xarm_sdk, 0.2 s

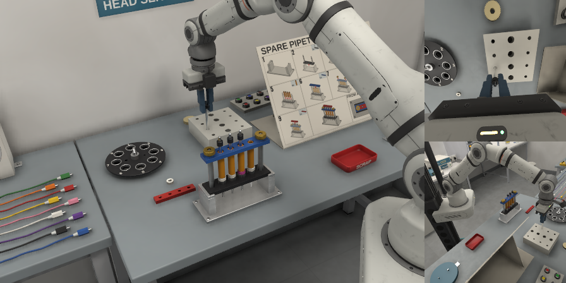R 612 -381 121, 0 1 -100, -72 -70 -1, 13. Base. Camera 234 622 665, 29 -80 -52, -95 -31 -6
arm.set_servo_cartesian([611.9, -381.4, 120.8, -179.5, 0.5, -45.8])
arm.set_gripper_position(97)
base.move(0.0, 0.0, 0.0)

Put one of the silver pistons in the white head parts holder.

arm.set_servo_cartesian([612.1, -381.4, 114.5, -179.5, 0.5, -45.8])
arm.set_gripper_position(62)
